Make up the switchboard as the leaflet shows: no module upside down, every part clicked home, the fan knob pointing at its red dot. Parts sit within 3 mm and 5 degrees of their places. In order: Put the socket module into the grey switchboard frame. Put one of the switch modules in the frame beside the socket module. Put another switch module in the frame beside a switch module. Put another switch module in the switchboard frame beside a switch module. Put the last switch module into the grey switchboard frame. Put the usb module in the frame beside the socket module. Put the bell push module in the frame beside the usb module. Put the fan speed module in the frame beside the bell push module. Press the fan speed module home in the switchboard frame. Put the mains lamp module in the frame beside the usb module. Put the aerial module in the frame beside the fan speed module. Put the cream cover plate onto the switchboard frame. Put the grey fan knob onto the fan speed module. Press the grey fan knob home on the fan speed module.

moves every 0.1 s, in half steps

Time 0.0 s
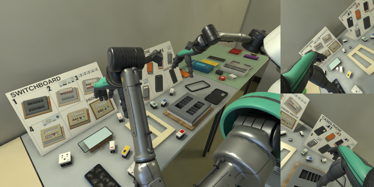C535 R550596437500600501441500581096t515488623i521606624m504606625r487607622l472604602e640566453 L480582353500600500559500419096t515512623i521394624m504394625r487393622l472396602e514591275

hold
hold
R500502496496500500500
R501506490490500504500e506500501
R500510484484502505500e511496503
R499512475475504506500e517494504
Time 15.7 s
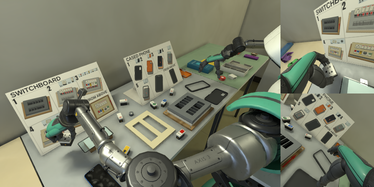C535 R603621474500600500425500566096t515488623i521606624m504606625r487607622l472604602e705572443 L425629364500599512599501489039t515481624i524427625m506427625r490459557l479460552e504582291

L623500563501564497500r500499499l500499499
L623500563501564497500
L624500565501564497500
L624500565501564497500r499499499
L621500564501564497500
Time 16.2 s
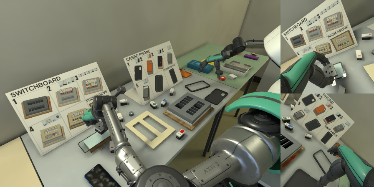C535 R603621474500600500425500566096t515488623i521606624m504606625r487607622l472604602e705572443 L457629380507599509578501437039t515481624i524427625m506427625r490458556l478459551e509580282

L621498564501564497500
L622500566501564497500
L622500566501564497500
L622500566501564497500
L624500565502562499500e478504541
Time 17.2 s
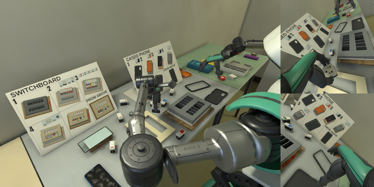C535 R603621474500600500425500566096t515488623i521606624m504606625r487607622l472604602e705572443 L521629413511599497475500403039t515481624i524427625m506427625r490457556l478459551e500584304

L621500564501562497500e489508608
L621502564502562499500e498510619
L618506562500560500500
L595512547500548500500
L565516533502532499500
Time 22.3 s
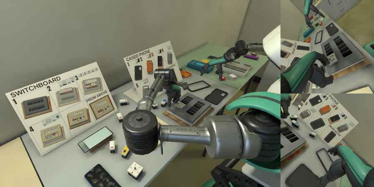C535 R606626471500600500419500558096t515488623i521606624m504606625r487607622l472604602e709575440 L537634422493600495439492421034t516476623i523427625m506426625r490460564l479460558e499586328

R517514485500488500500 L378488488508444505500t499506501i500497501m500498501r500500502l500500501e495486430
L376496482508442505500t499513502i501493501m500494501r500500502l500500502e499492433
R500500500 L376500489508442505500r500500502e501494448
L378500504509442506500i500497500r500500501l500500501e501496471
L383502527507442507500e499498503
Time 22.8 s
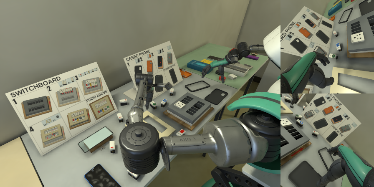C535 R608627469500600500417500555096t515488623i521606624m504606625r487607622l472604602e711577438 L505633421492600498487497401047t515484625i524422626m506422625r490460566l478461559e499584314

L389502549505446509500
L398504567504456507500
L404508577504468507500
L410514586503484505500
L417522586e518510602
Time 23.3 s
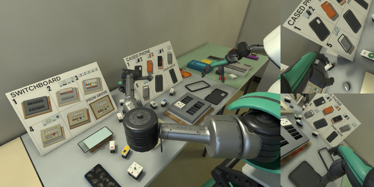C535 R608627469500600500417500555096t515488623i521606624m504606625r487607622l472604602e711577438 L479636440489599498517500401048t515485625i524422626m506422625r490460566l478461559e500586330

L440530567
L465532543
L486524520
L496508509501500502500
hold
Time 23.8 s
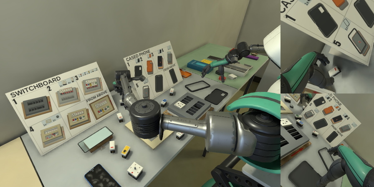C535 R608627469500600500417500555096t515488623i521606624m504606625r487607622l472604602e711577438 L472641448489599498517500401048t515485625i524422626m506422625r490460566l478461559e503588343

L503500501
L503502501t500496500i500503500m500502500
L503512501t500493500i500505500m500505500
L502522503i500505500
L502528503t500495500i500506500m500505500
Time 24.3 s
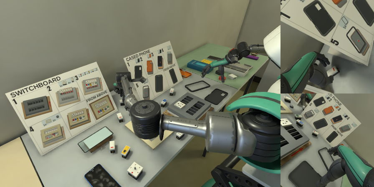C535 R608627469500600500417500555096t515488623i521606624m504606625r487607622l472604602e711577438 L472644448488599498517500401037t515479625i524426626m506426625r490460566l478461559e503589344

L501526502t500495500i500506500m500505500
L500522500t500495500i500506500
L499514498t500495500i500506500m500505500
Lt500495500i500506500m500505500
Lt500495500i500506500
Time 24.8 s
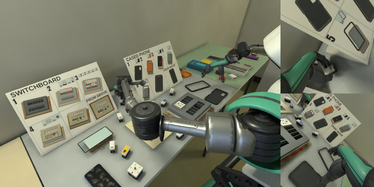C535 R608627469500600500417500555096t515488623i521606624m504606625r487607622l472604602e711577438 L472648448488599498517500401022t515472625i524436626m506433625r490460566l478461559e504591344

Lt500495500i500506500m500505500
Lt500500499i500501499m500505500
hold
L502500499t501493498i500505499m500501499
Lt501483496i499509498m500503498r500499498l501500498
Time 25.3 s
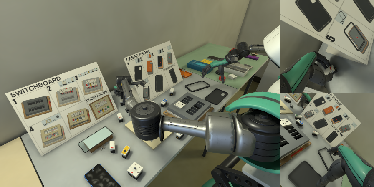C535 R608627469500600500417500555096t515488623i521606624m504606625r487607622l472604602e711577438 L472648448488599498517500401019t515471624i524438625m506437625r490460566l478461559e504591344

Lt502476493i498512497m500507497r500500497
Lt502476492i498513496m499509496l501500497
Lm499510496r500500497
L500496500t503478493r500500497l500500498
L500472500r500500497l500500498
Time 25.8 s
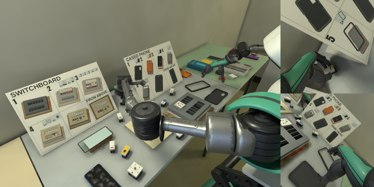C535 R608627469500600500417500555096t515488623i521606624m504606625r487607622l472604602e711577438 L472648448488599498517500401016t514469624i525439626m506437625r490460561l479460556e504591344

L503444498r500500497l500500498
L521416485500494500500e486460473
L546408472500486500500t504478492r500499497l500499498e483456457
L566426459500462500500e484474451
L581456453497438499500e491488463
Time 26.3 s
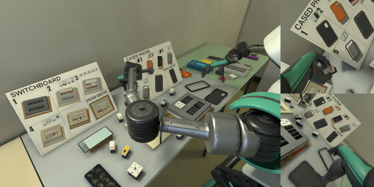C535 R608627469500600500417500555096t515488623i521606624m504606625r487607622l472604602e711577438 L483629441488599496535501406016t514469624i525438626m506437625r490459558l479460553e501583336

L592480451497424499500i497513495r499499498l500499498
L599486455497420499500
L603496458497418499500
L605498464497418499500r500498499e516486561
L606500470497418499500e525486579
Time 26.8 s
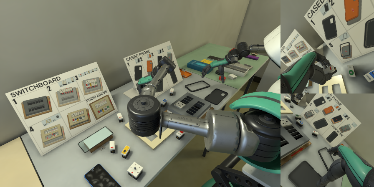C535 R608627469500600500417500555096t515488623i521606624m504606625r487607622l472604602e711577438 L508627430494599490588500452016t514469624i524438626m506437625r490458556l478459551e502582340

L610498477497418499500e535478591
L613500485497418499500e547464600
L612498492496418500500e560446602
L610498500496418500500e576432601
L610498508496418500500e587434592
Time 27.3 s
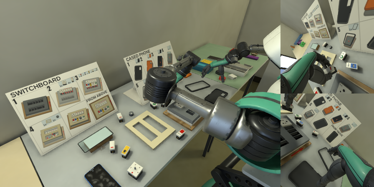C535 R608627469500600500417500555096t515488623i521606624m504606625r487607622l472604602e711577438 L537627427502599489597500523016t514469624i524438626m506437625r490457556l478459551e515571364

L609502520497418499500e598450588
L603508531497420499500e600478579
L579520529499434498500e582496560
L549528522499452498500e556506538
L522522512500472500500e530506519
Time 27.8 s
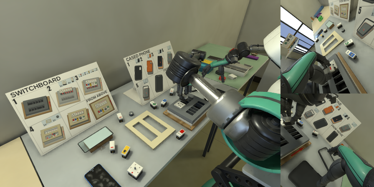C535 R608627470500600500417500555096t515488623i521606624m504606625r487607622l472604602e711577438 L557631434508599491569501572016t514469624i524438626m506437625r490457556l478459551e536565381

hold
Lt504478493i498514495m500509496
L502498499
hold
hold
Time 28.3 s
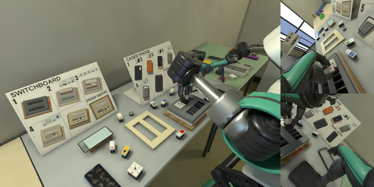C535 R608627469500600500417500555096t515488623i521606624m504606625r487607622l472604602e711577438 L558632434508599492568501573016t515469625i524439626m507437625r490457556l478459551e537565382

L502504499499502503500
L502510496500502507500e503512505
L502516496500500507500e500520504
L502516499e497524502
L500514500
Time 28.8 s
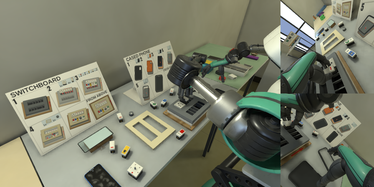C535 R608627470500600500417500555096t515488623i521606624m504606625r487607622l472604602e711577438 L558635433505600491568503573016t515469625i524439626m507437625r490457556l478459551e538569383

L499510498
L499508498
L500506500
L500508500
L500510500e498514501
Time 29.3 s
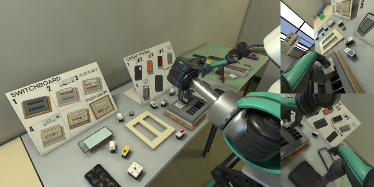C535 R608627469500600500417500555096t515488623i521606624m504606625r487607622l472604602e711577438 L558637433505600491568503573016t515469625i524439626m507437625r490457556l478459551e538571383

L500508500
Lt504478493i497515495m499508497
hold
hold
L502502499t502489497i499508498m500504499
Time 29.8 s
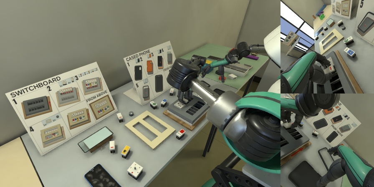C535 R608627469500600500417500555096t515488623i521606624m504606625r487607622l472604602e711577438 L558638433505600491568503573017t515470625i524439626m506437625r490457556l478459551e537572383

Lt499500500i501500500m501500500
Lt500501500i500499500m500499500
Lt500501500i500498500m500498500
L500500500t500502500i499498500m500498500
L500496500t500502500i500497500m500497500
L500484500t500508499i500490499m500492500r500502504l500500502
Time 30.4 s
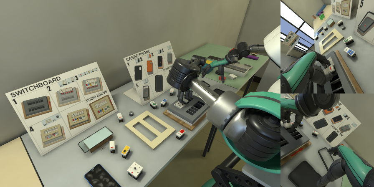C535 R608627470500600500417500555096t515488623i521606624m504606625r487607622l472604602e711577438 L558638433505600491568503573023t515473625i524435626m507434625r490457556l478459551e537572383

L501472502503500501500t500512499i500486499m500487500r500501504l500501503e501478497
L516468514512500497500t500515499i499484499m500484500r500502507l501502506e501478497
L529474524521500496500t500511500m500490500
L530490526521500496500r500500504l500500503e507482500
L522504521518500498500r500500502l500500502e517464501
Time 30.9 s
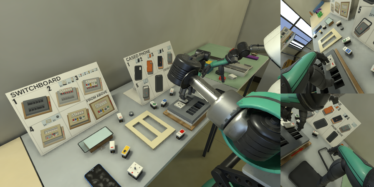C535 R608627469500600500417500555096t515488623i521606624m504606625r487607622l472604602e711577438 L562632438506600503568493573056t515489624i524418625m507418625r490459563l479461557e538567383

L513514513511500498500r500500502l500500502e517474504
L506520506e509494504
L500524500r500500502e502508503
L499528498i500500501r500501501e501506502
L500528500
